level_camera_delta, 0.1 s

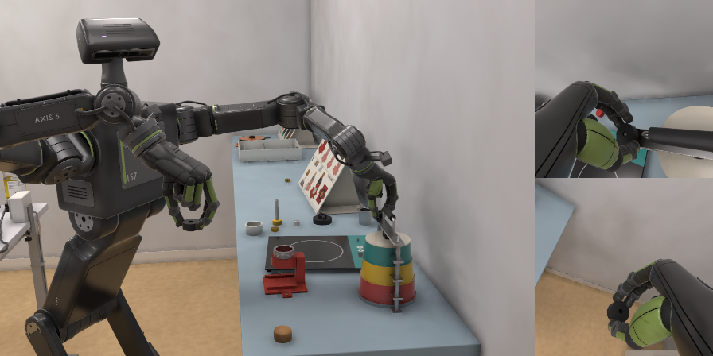R -137 315 920, 1 100 -1, 98 -1 -19, 21, tips 16 27 124, 25 63 126, 6 64 126, -11 43 56, -22 42 51. L 278 470 1397, 0 100 2, -79 1 -61, 24, tips 16 -28 124, 23 -66 124, 7 -66 125, -10 -40 65, -21 -39 59. Base. Camera 664, -1 26 97, 100 3 0

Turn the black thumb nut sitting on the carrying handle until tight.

R499499502500500500485t502518495i498489497m500491497r501499500l500500500 L498499501500550500481t503465485i498516495m499517492r500500497l501500497
